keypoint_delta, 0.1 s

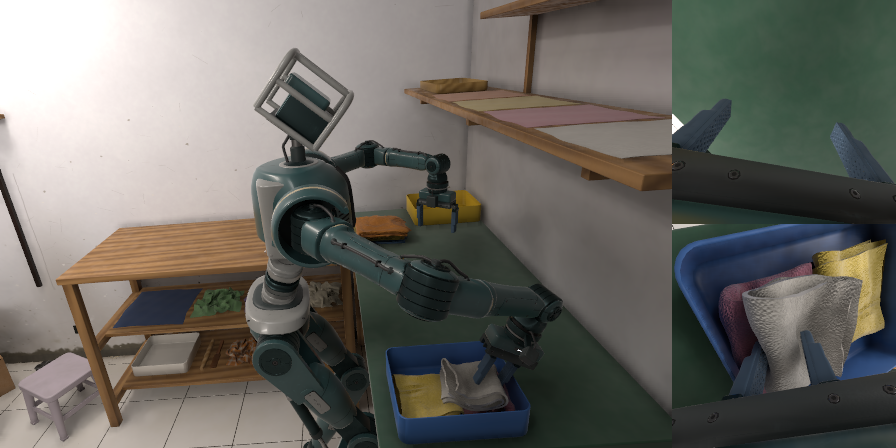R 281 663 722, -45 89 0, -89 -45 1, 36. L 300 538 1314, 0 100 0, 77 0 -63, 110. Base. Camera 723, -3 36 93, 100 7 0

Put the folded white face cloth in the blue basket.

R495498500506501500505503500 B500500500
